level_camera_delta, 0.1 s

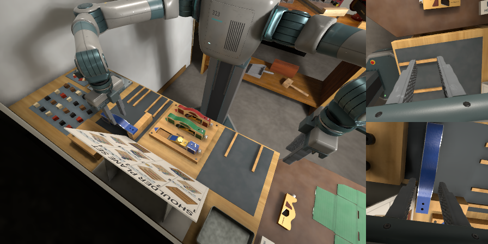R -255 556 417, 0 100 0, 53 0 85, 45. L 363 480 224, 0 100 0, -53 0 -85, 40. Base. Camera 649, 3 81 58, 100 -3 0

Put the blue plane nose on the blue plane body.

R498501501500500500500 L500500500500500500500 B500500500
